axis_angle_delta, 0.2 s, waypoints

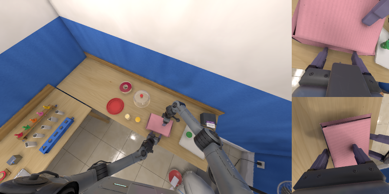R 417 -137 103, -21 4 -98, -96 17 21, 76. L 287 -77 51, 55 -34 -77, -16 -94 30, 78. Base. Head 10 66. Camera 219 10 1046, 40 7 -91, 18 -98 0

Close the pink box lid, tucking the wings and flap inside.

right position: 0.4 0.0 -0.4; rotation: -0.17 -0.99 0.01 5.5; gripper: 8.7
left position: 0.0 0.0 0.0; rotation: -0.08 -0.64 -0.77 0.2
base: 0.0 0.0 0.0
head: 0.1 0.0
